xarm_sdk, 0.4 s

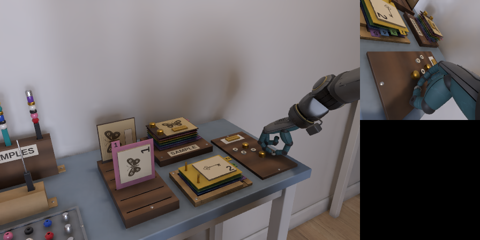R 450 -287 14, 0 0 -100, 93 36 0, 3, tips 15 27 90, 15 48 92, 5 37 55. Base. Camera 48 268 399, 77 -50 -40, -55 -84 -2
arm.set_servo_cartesian([450.0, -287.3, 13.6, -179.9, 0.0, 111.3])
arm.set_gripper_position(34)
arm.move_thumb(14.6, 26.6, 90.3)
arm.move_index(15.3, 48.0, 91.7)
arm.move_middle(5.2, 37.0, 54.6)
base.move(0.0, 0.0, 0.0)

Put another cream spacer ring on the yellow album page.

arm.set_servo_cartesian([448.7, -216.0, 53.0, -179.9, 0.1, 115.9])
arm.set_gripper_position(3)
arm.move_thumb(15.2, 30.1, 89.0)
arm.move_index(15.8, 44.6, 90.1)
arm.move_middle(5.2, 37.5, 54.2)
